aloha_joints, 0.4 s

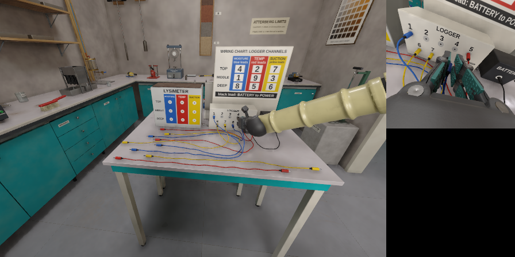R joints 138 32 32 111 25 41 119, 909 -181 969, 94 6 -34, 7 -100 1, 12. Torso joints 441. Base. Camera 141 9 1318, 88 9 -47, 10 -99 0
[2.404, 0.554, 0.564, 1.942, 0.439, 0.723, 2.075, 0.11, 0.441, 0.000, 0.000, 0.000]

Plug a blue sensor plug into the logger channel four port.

[2.395, 0.554, 0.567, 1.935, 0.433, 0.721, 2.076, 0.00, 0.441, 0.000, 0.000, 0.000]
